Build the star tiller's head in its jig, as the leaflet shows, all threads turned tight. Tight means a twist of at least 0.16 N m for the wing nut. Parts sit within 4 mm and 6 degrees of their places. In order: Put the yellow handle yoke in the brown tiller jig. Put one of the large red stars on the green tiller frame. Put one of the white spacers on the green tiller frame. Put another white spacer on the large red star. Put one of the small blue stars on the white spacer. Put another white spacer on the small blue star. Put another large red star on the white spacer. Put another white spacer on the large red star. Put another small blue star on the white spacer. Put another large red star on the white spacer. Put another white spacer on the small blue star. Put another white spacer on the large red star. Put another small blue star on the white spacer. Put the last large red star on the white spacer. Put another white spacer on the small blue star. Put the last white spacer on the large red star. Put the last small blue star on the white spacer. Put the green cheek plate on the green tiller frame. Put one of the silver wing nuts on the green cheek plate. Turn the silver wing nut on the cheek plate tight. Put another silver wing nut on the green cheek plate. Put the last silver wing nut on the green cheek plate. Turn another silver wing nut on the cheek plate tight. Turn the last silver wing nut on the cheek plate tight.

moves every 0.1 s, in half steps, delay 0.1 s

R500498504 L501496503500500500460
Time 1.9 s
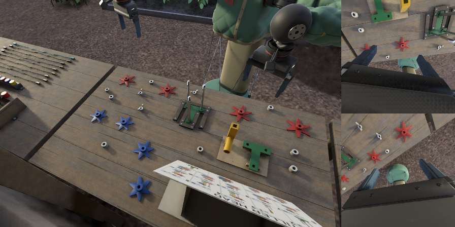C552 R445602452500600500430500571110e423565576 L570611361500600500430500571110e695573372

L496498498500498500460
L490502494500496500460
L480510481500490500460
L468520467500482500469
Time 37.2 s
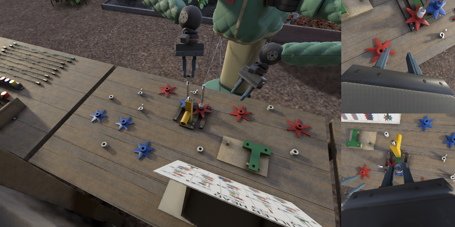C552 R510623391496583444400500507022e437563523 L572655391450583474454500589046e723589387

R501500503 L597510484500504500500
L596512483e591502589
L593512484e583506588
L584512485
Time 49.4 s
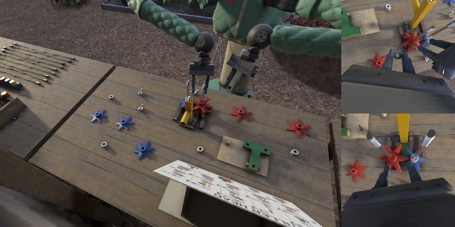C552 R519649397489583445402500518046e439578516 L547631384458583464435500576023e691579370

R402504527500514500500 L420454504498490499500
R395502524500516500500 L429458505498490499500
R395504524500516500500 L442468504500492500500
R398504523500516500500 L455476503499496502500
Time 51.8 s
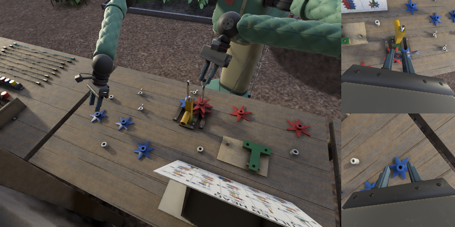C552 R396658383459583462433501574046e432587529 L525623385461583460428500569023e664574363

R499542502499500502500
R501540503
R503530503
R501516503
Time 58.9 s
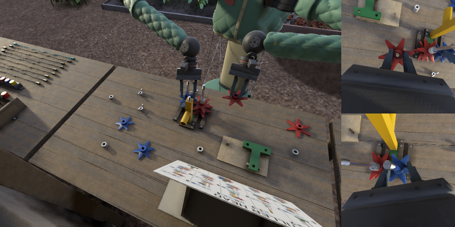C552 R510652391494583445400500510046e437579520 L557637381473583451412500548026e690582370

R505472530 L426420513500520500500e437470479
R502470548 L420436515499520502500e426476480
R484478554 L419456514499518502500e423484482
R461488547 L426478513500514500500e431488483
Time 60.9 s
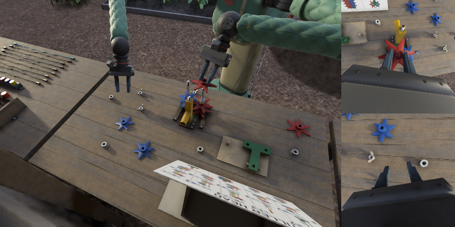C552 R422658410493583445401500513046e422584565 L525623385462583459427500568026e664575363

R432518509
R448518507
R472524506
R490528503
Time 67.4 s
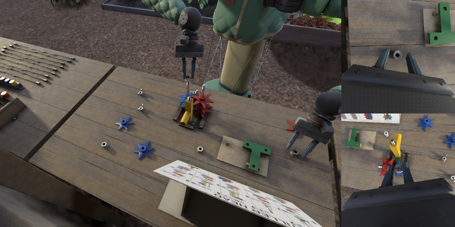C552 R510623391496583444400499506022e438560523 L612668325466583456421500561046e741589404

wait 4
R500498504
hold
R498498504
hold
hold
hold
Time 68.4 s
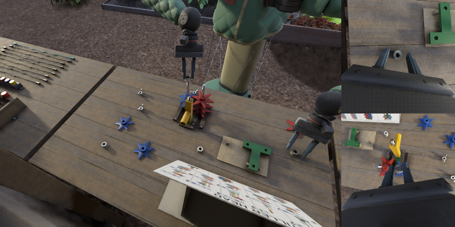C552 R509623391496583444400500506022e438560523 L612668325466583456421500561046e741589404

R501502503 L499500502500500500460
R501510503 L499502502500500500460
R499518502 L501500503500500500461
R498526504
R500540504
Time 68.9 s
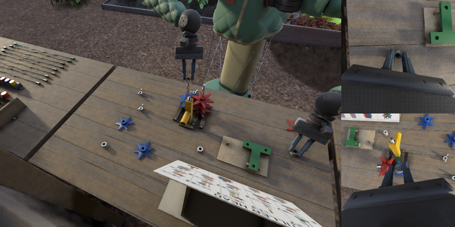C552 R509627391496583444400499506022e437563523 L612669325466583456421500561022e741589404

R501552503 L498496504
R501558503 L498488504
R501558503 L496476505
R500550504 L481462516
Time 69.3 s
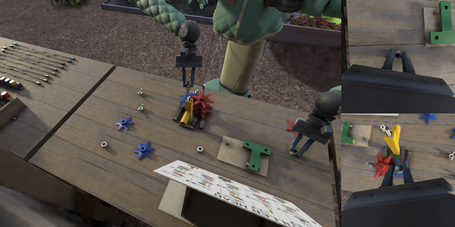C552 R509639391496583444400500506022e437570521 L612667325466583456421500561022e741589404

R498536504498500499500 L462452530
R498522504 L441450543
R499510502500500500524e505506489 L427454552
R501504503 L422456554
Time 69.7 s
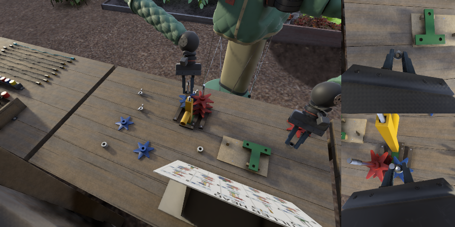C552 R509646391496583444400500506022e437574521 L602659332466583456421500561022e737588399

R501500503 L418456557
L420456558500502500500
L423456557
R500486504e506506492 L420456558e431490448
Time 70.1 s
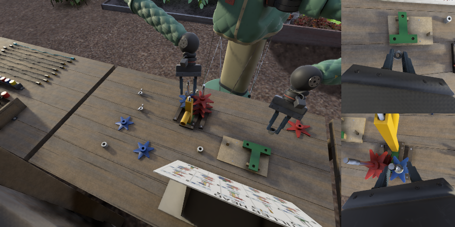C552 R509647391496583444400500506046e437574520 L585650344466583456421500562022e726588390

R502476512e500496500 L421458556
R503470529e495488513 L417452559
R502470544e491488522 L417454561
R493480545500502500500e490492524 L420456558
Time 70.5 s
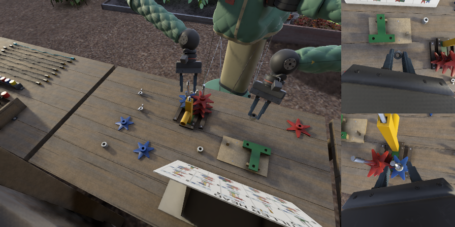C552 R510643395496583444400500506046e435571525 L567641356466583456421500562022e710585379

R478488532500506500500 L421458556
R456500508500512500500 L423458555
R430512486500518500500 L421458556500502500500
R414520471500522500500 L422458554
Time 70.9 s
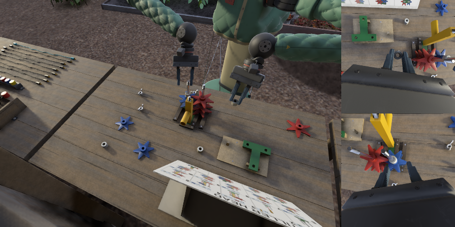C552 R502642399492583444401500513046e433571529 L550632368466583456421500562022e690581370

R405522463500524500500 L423458555e401478468
R401522462500524500500 L432462550e404476476
R400522464498524499500 L443468544e419482482
R403522462497526501500 L455476536e432488487
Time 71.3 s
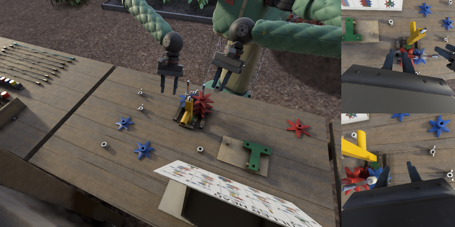C552 R481647391483583447405500530046e433575529 L534624378465583456422500562022e671576364

R401520462499526502500 L464482531
R401522462500526500500 L473488524
R401524462500526500500 L478496517
R403522462499524502500 L485504511
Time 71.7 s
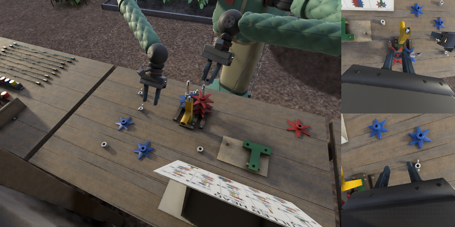C552 R460653382474583451412500548046e434579525 L526621384465583456422500562022e662574363

R403522462499524502500 L493506508
R411522468499522502500 L500504504
R426518474497518501500
R444518479497516501500e520522461
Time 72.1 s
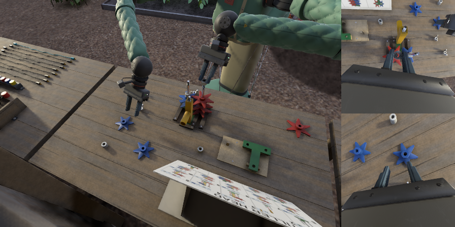C552 R440659373465583457422500562046e437584519 L525623385465583457422500562022e661575363

R454522486500512500500
R475526492500506500500
R490530498
R497522501
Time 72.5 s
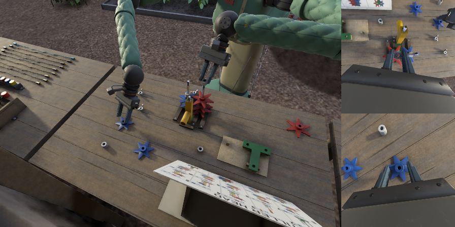C552 R432665370463583459426500568046e439587515 L525623385465583457422500562022e661575363

R501514503
hold
hold
hold
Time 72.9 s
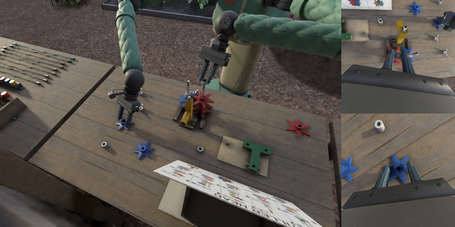C552 R431668370462583459426500568046e439588515 L525623385465583457422500562022e661575363

hold
R500500504500500500460 L499504502
R500502504500500500460 L499512502
R499502502500500500460 L501522503
R499498502500500500460 L501530503
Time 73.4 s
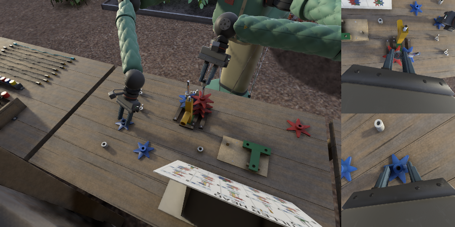C552 R431669370462583459426500568030e439589515 L525625385465583457422500562022e661576363

L501544503
R501494503 L500556504e486526498
R501486503 L498552504e488522497
R505474504 L499542502e490522498
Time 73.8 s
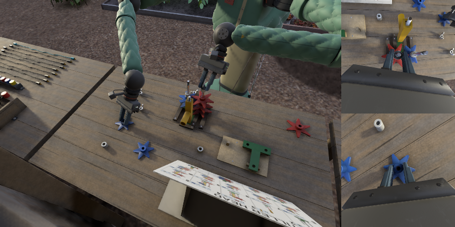C552 R431669370462583459426500568026e439589515 L525636385465583456422500562022e660581362

R520456508500496500500 L501528503
R540444514500490500500 L500514504500500500524
R560436518499484502500 L500504504
R577436523500482500500 L501500503
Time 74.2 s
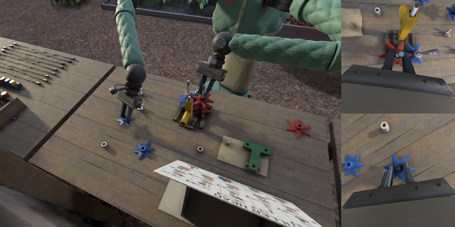C552 R437659372464583457423500564026e437582518 L525642385465583457422500562022e660583362

R585434524500480500500
R583436523500478500500 L501496503
R588434523501478498500 L500488504
R587434525501478498500 L503478508
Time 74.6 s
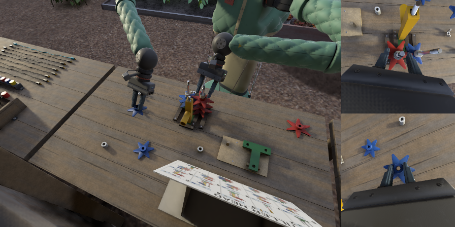C552 R456646376471583452414499551026e436574523 L525642385465583457422500562046e660583362

R584434526500478500500 L515472521
R584436526500480500500 L529472536
R587438525500480500500 L544478535498498499500
R591440526501478498500e507472494 L557486523500496500500e540498508
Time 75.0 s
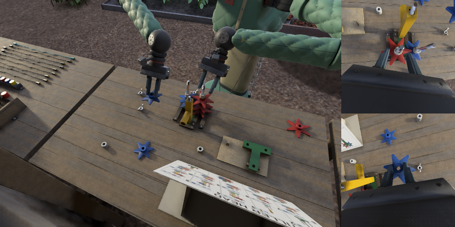C552 R474632382479583448407499537026e435567525 L529637389465583456422500562046e664581363

R591446526501478498500 L574502500500492500500e566504512
R592450524498478499500 L588514480500490500500e587512520
R585468524500480500500 L595520470500488500500e597520527
R575478522500484500500 L593520467500488500500e595518532
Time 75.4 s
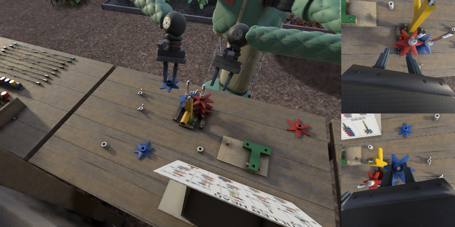C552 R494621387488583445402500521026e437560525 L547639388468583454418500557046e683583367

R561492521501488498500 L594524465500486500500e600520536
R547496517501490498500 L594522465500486500500e599516543
R535504514500492500500 L596522466498488499500e598514546
R526508511500494500500 L594520465498488499500
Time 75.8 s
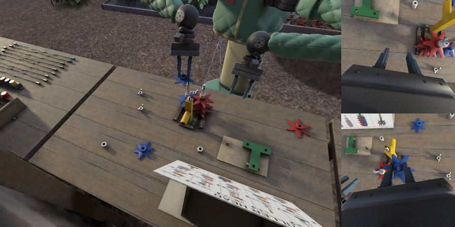C552 R507621390493583445401500512026e438560523 L567644380472583451413499549046e707586377

R515508506 L594520465500486500500
R507510503 L594522465500486500500
R501504503 L593522467501488498500
L594522465501488498500
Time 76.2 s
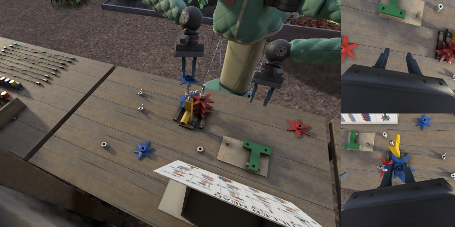C552 R510623391494583445401500511026e438561522 L589650372477583449408500540046e728588392

L592520466500488500500
L594520465500488500500
L596522466498486499500e564504570
L589520467498488499500e552510562
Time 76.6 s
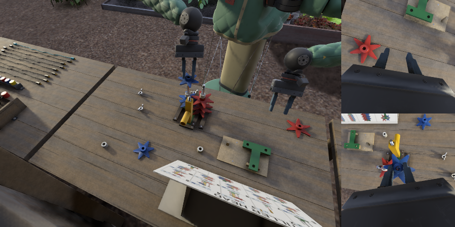C552 R510623391494583445401500511026e438561522 L609655364482583447405500532046e745588408

L579520472500490500500e540502551
L568520476500490500500e531494541
L553520483500492500500e519498527
L540520486500494500500e512502518
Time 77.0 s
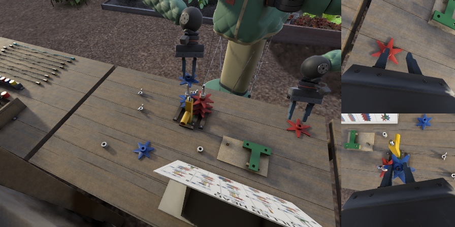C552 R509623391494583445401500511026e438561522 L626660357486583446403500524046e753588419

L525526493
L509528499
L502522501
L499514502
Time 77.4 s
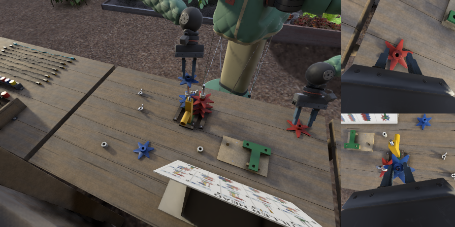C552 R509623391494583445401500511026e438561522 L630667356487583446403500522046e754588420

hold
hold
hold
hold
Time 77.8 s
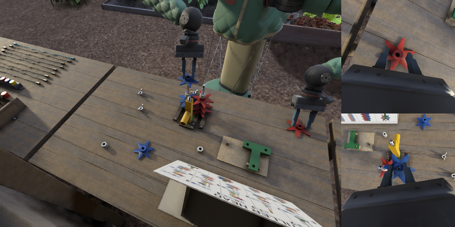C552 R509623391494583445401500511026e438561522 L630668356487583446403500522046e754588420

R500504504 L499500502500500500460
R500514504 L499502502500500500460
R501522503 L501500503498500499460
R501528503 L501496503498500499463
R499544502
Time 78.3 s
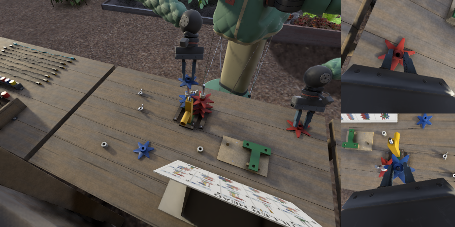C552 R509627391494583445401500511026e437564522 L630669356488583445403500522027e754588420

R499558502
R499556502 L499486502
R499546502 L494474504
R499530502 L477458510500504500500
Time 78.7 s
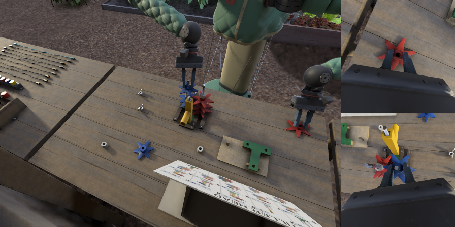C552 R509639391494583445401500511026e437571521 L630667356488583445403500522027e754588420

R499516502498500499520 L453448515500506500500
R499506502 L431444521500510500500
R499502502 L413444527500512500500
L406446529500514500500
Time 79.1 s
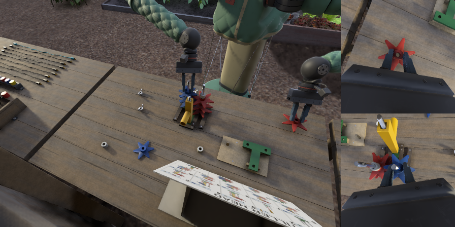C552 R509643391494583444401500511044e437573520 L618657359485583446404500528027e747588411

L404444530500514500500
R501486507 L408446529499514502500
R502474512 L408446529499514502500
R503470529e499480508 L408446529500514500500
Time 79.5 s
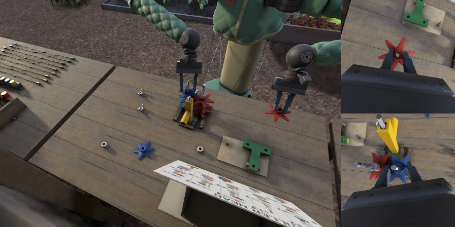C552 R509642391494583444401500511046e437572521 L598646364479583448407500538027e733588396

R503472545e491482522 L404444530500514500500
R492478546 L406446529500514500500
R474486537500502500500 L405446530498514499500
R449498514500504500500 L408448529498514499500e406474444
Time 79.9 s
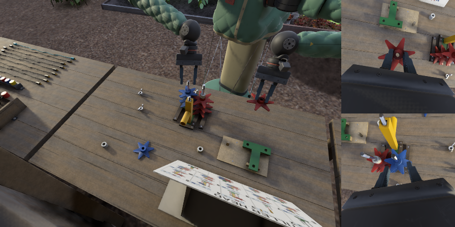C552 R508637400494583444401500511046e433568529 L577635370474583451412500547027e714586381

R424506495500506500500 L404448530499514502500e401466446
R407512484500506500500 L404452530499514502500e399472452
R398514480500508500500 L401458531500514500500e396478453
R397514477500508500500 L403464532500514500500e393478461
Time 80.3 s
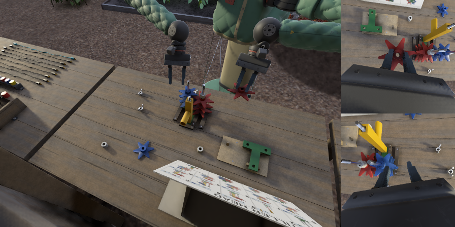C552 R491639398492583445401500515046e430571535 L556625376469583454417500556027e692579371

R399514478499506502500 L407472531500514500500
R400516476499506502500 L415480528499512502500
R401514472500508500500 L426488524499510502500
R404516465500508500500e504524480 L442496520500508500500
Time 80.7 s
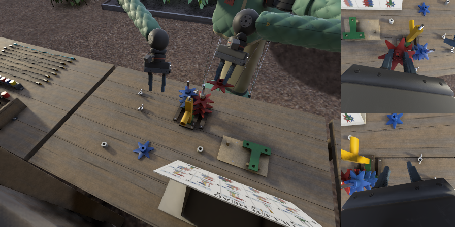C552 R468643391489583445402500520046e429575538 L536620382464583457423500564027e673576365

R408518456497508501500e509524467 L456500517500506500500
R412518447497508501500e515524459 L466502514499504502500
R418524441500508500500 L474506511499504502500e466508495
R423518430500508500500 L484506507
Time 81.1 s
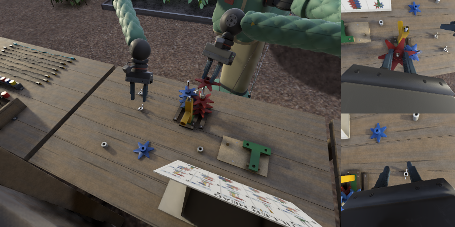C552 R448648381486583446403500526046e432578531 L526621385462583458426500567027e664576363

R433516427499508502500 L494506504
R436524424499508502500 L500508504
R437522420497508501500 L500498504
R437522420497508501500
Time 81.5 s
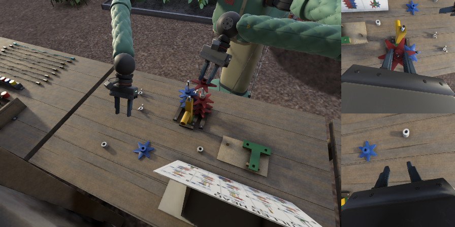C552 R433654364483583447405500531046e438584516 L525623385462583459426500568027e663576363

R439520421500508500500
R445518428499508502500
R455518441497506501500
R465518453497504501500
